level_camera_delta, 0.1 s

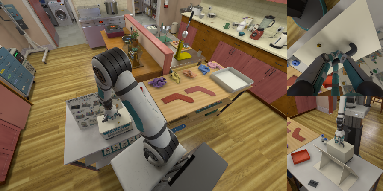R -254 805 432, 0 100 0, -39 0 92, 25, tips 0 -8 149, 12 -3 152, 15 22 147, -15 23 147, -11 -3 152. Base. Camera 1018, 0 77 64, 100 0 0

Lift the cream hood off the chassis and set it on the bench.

R499498500500500500483t500506497i491502492m497496498r501496498l513504493 B500500500
